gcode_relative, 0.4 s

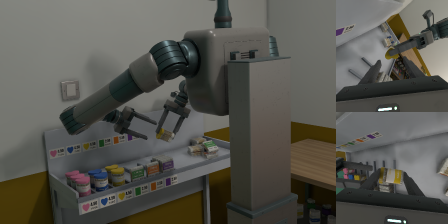R 591 -88 154, 21 44 -87, -17 -86 -47, 78. L 590 4 191, -17 -87 -47, -45 -36 82, 81. Base. Camera -991 999 630, 80 -56 -19, -58 -81 -5

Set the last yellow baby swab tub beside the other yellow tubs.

T1 G91 G1 X0.0 Y0.0 Z0.0 A0.0 B0.0 C0.0 S74.9
T2 G91 G1 X-5.9 Y-30.6 Z-18.8 A-1.8 B-2.3 C-0.5 S75.1
